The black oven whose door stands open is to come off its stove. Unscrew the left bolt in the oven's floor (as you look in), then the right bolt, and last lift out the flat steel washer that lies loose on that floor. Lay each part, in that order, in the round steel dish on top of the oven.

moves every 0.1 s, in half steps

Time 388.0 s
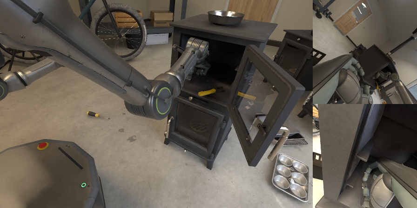C537 R548602448489597520561491579008t517537628i526572630m507554583r488549574l474548567e496564344 L446579452580500440440499420019t520470628i520418630m507449588r488452578l474453571e335590397

Rt507500499i494499499
Rt503505499i498494499
Rt501510498i501490498
Rt499510498i502489497
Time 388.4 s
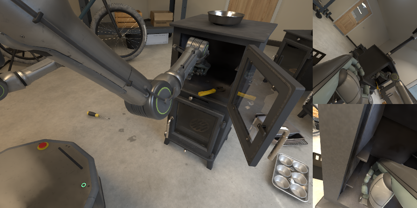C537 R548602448489597520561491579003t522541627i522568630m508554583r488549574l474548567e496564344 L446579452580500440440499420019t520470628i520418630m507449588r488452578l474453571e335590397

hold
Rt498507497
Rt497508496i502491495
Ri503490495
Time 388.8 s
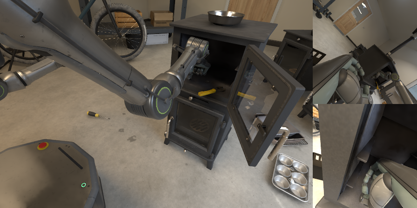C537 R548601448489597520561491579002t519541628i523568630m508554583r488549574l474548567e496564344 L446579452580500440440499420019t520470628i520418630m507449588r488452578l474453571e335590397

Rt497509497
Rt497509497i502490495
Rt499509498i501491496
Rt499509498i500491496
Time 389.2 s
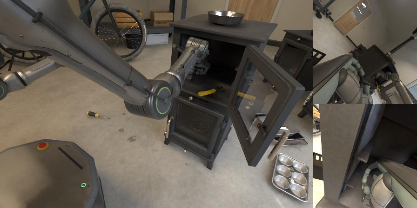C537 R548601448489597520561491579000t514543628i529565630m508554583r488549574l474548567e496564344 L446579452580500440440499420019t520470628i520418630m507449588r488452578l474453571e335590397

Rt496501501i502499500
Rt496499500i503501500
Rt495496500i504504500
Rt497495500i502504500
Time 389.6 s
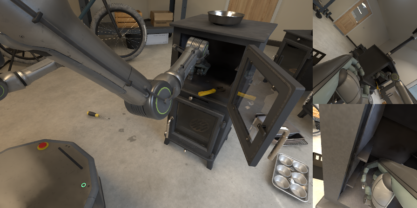C537 R548602448489597520561491579000t510543627i533566630m508554583r488549574l474548567e496564344 L446579452580500440440499420019t520470628i520418630m507449588r488452578l474453571e335590397

Rt502494501i497505500
Rt508494501i492505500
Rt512496500i490504500
Rt509499500i492501500
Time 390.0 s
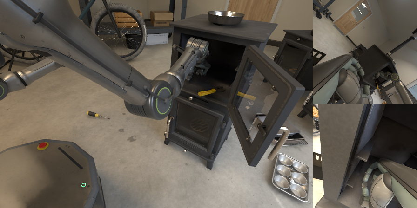C537 R548602448489597520561491579009t519536628i524572630m508554583r488549574l474548567e496564344 L446579452580500440440499420019t520470628i520418630m507449588r488452578l474453571e335590397

Rt505503499i497496499
Rt502508498i500491497
Rt501511497i502489496
Rt498508498
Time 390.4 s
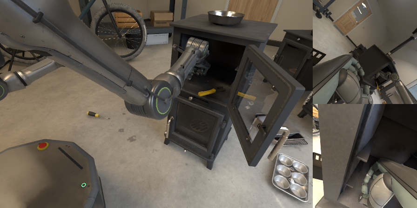C537 R548602448489597520561491579001t522541627i522568629m508554583r488549574l474548567e496564344 L446579452580500440440499420019t520470628i520418630m507449588r488452578l474453571e335590397

Rt498507498
Rt498507497i502492496
Rt497507497i502491496
Rt497508497i503491496
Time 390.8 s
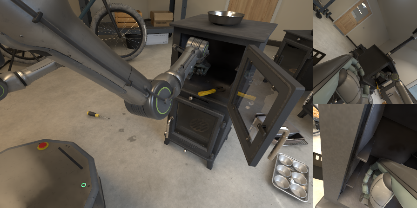C537 R548601448489597520561491579001t519542627i524567630m508554583r488549574l474548567e496564344 L446579452580500440440499420019t520470628i520418630m507449588r488452578l474453571e335590397

Rt497508498i502490496
Rt497509497
Rt499509497i500490495
Rt500509497
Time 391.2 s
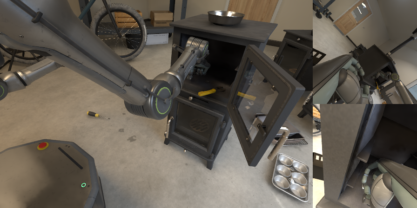C537 R548601448489597520561491579000t513544627i530563630m508554583r488549574l474548567e496564344 L446579452580500440440499420019t520470628i520418630m507449588r488452578l474453571e335590397

Rt497499501i503500500
Rt496496501i503505500
Rt496495501i503506500
Rt500494501i500506500
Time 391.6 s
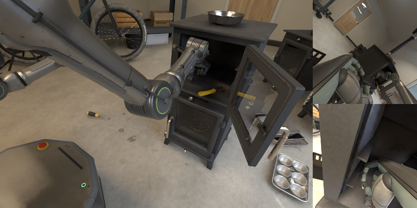C537 R548602448489597520561491579000t509542627i533567629m508554583r488549574l474548567e496564344 L446579452580500440440499420019t520470628i520418630m507449588r488452578l474453571e335590397

Rt506494501i494505500
Rt511495501i490505500
Rt510497500i490503500
Rt506501499i495498499
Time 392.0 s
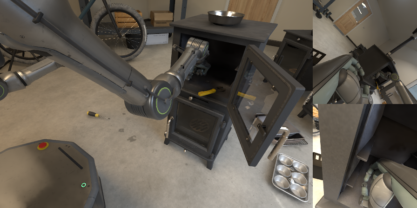C537 R548602448489597520561491579009t520536628i522572629m508554583r488549574l474548567e496564344 L446579452580500440440499420019t520470628i520418630m507449588r488452578l474453571e335590397

Rt503506498i499493498
Rt501510497i501489497
Rt499509498i502490497
hold
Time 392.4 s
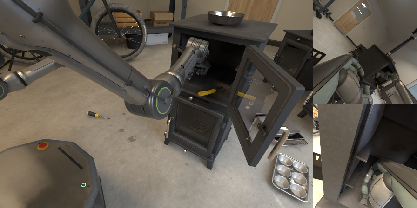C537 R548601448489597520561491579002t522541627i522568630m508554583r488549574l474548567e496564344 L446579452580500440440499420019t520470628i520418630m507449588r488452578l474453571e335590397

Rt498507498
Rt497507497i502491496
Rt497508497
Rt496508497i502491496
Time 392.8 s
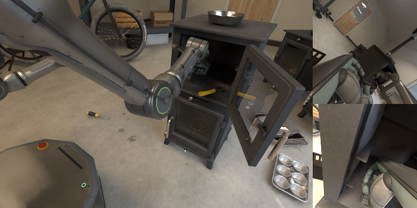C537 R548601448489597520561491579001t518542627i524567630m508554583r488549574l474548567e496564344 L446579452580500440440499420019t520470628i520418630m507449588r488452578l474453571e335590397

Rt497509497i502490496
Rt498509497i502490496
Rt499510497
Rt496501500i502499499
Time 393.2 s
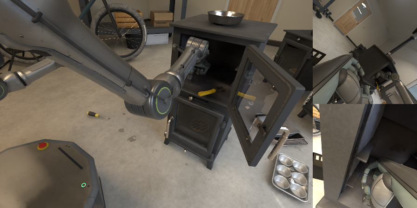C537 R548601448489597520561491579000t513544627i530564630m508554583r488549574l474548567e496564344 L446579452580500440440499420019t520470628i520418630m507449588r488452578l474453571e335590397

Rt495498501i503502500
Rt496496501i504504500
Rt499495501i502505500
Rt504494501i496505500
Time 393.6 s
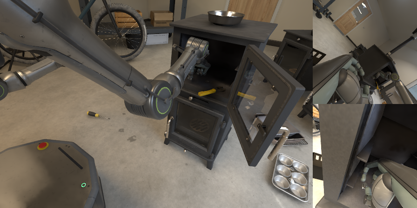C537 R548602448489597520561491579001t510541627i533568630m508554583r488549574l474548567e496564344 L446579452580500440440499420019t520470628i520418630m507449588r488452578l474453571e335590397

Rt509494501i491505500
Rt511496500i489504500
Rt508499499i493500499
Rt504504499i498495499
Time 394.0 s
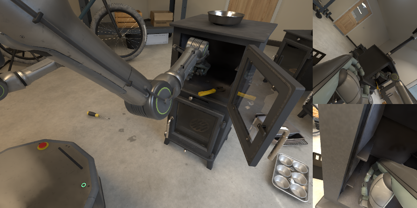C537 R548602448489597520561491579008t521537627i521572629m508554583r488549574l474548567e496564344 L446579452580500440440499420019t520470628i520418630m507449588r488452578l474453571e335590397

Rt501509498i501490497
Rt501510498i502489497
Rt498507498
hold
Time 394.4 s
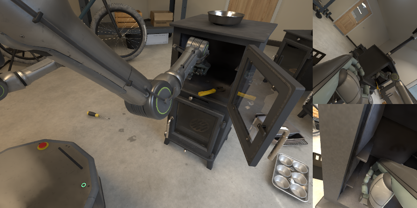C537 R548601448489597520561491579001t521541628i522567630m508554583r488549574l474548567e496564344 L446579452580500440440499420019t520470628i520418630m507449588r488452578l474453571e335590397

Rt498507497i502492496
Rt498508497i503491496
Rt497508497
Rt497509497i502491496
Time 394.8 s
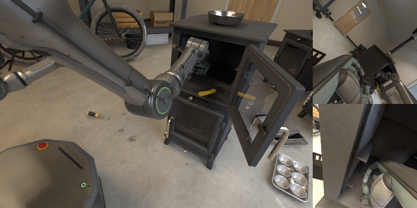C537 R548601448489597520561491579000t517542627i526567631m508554583r488549574l474548567e496564344 L446579452580500440440499420019t520470628i520418630m507449588r488452578l474453571e335590397

Rt498509497i501490495
Rt499510497
hold
Rt496498501i502502500
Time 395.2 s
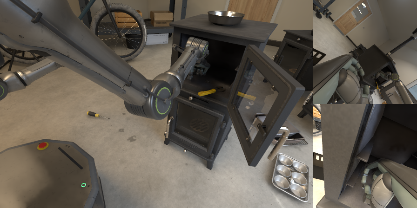C537 R547601448489597520561491579000t512545627i530563629m508554583r488549574l474548567e496564344 L446579452580500440440499420019t520470628i520418630m507449588r488452578l474453571e335590397

Rt495495501i503505500
Rt496494501
Rt501494501i499505501
Rt508495501i494505500
